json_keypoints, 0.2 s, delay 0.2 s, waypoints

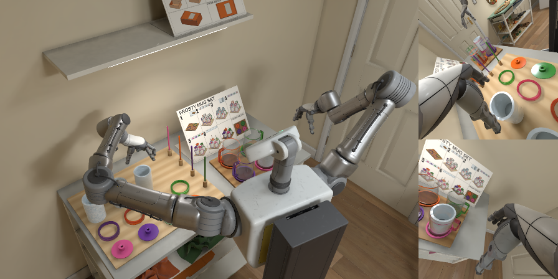R 489 -464 270, 0 0 -100, 100 0 0, 104, tips 9 -10 133, 25 112 135, 7 113 135, -11 113 131. L 648 321 206, 0 0 -100, 8 100 0, 102, tips 9 8 134, 26 -110 136, 7 -110 135, -11 -44 71. Base. Camera -547 536 1320, 69 -33 -64, -42 -91 1
{"right": {"points": [489.1, -464.2, 389.6, 427.0, -464.1, 269.8, 550.7, -464.1, 269.5], "thumb": [8.8, -9.9, 133.1], "index": [24.9, 112.2, 134.9], "middle": [6.5, 112.7, 135.3], "ring": [-11.4, 113.1, 131.3]}, "left": {"points": [647.1, 320.5, 325.5, 652.7, 381.3, 205.7, 642.5, 260.1, 205.4], "thumb": [9.0, 7.9, 133.7], "index": [25.8, -109.8, 135.7], "middle": [6.8, -110.1, 135.4], "ring": [-10.7, -43.7, 71.2]}, "base": [0.0, 0.0, 0.000]}

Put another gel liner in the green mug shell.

{"right": {"points": [489.0, -463.9, 389.7, 427.0, -463.7, 269.8, 550.7, -463.7, 269.7]}, "left": {"points": [648.0, 319.9, 278.9, 653.6, 380.7, 159.1, 643.4, 259.8, 158.8], "thumb": [9.0, 6.9, 133.8], "index": [25.8, -109.8, 135.8], "middle": [6.9, -109.4, 135.4], "ring": [-10.7, -43.7, 70.8]}, "base": [-0.1, -0.9, 0.000]}
